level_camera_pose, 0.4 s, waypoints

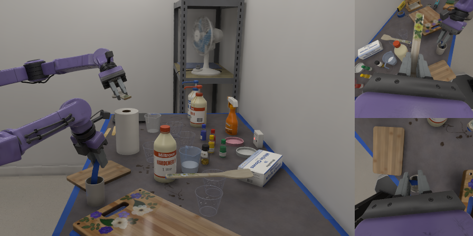R -247 450 950, 19 90 38, 89 0 -45, 23. L -206 279 1177, 46 53 -71, -89 31 -34, 19. Camera 1391, 0 30 95, 100 -1 0
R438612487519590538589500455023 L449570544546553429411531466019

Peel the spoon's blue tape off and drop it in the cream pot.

R438615487519590538589500455013 L449570544546553429411531466000
